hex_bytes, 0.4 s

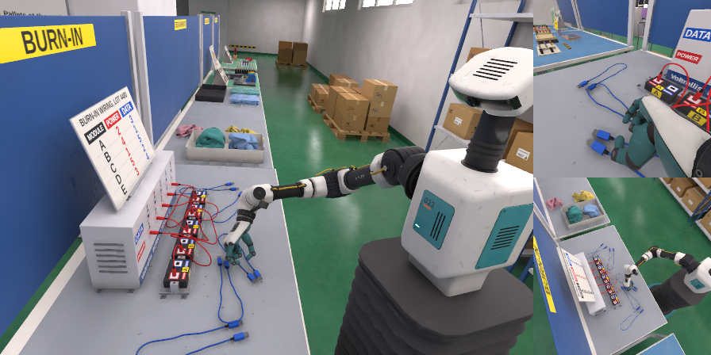R -20 730 823, 35 82 -45, -79 0 -61, 13, tips 17 27 107, 17 67 108, 7 43 74, -10 41 66, -21 39 59. Base. Camera 1619, 3 44 90, 100 -8 0

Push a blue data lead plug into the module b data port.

7D77EE844800800800DC7800800800800800800800800800800800800800800800800800800
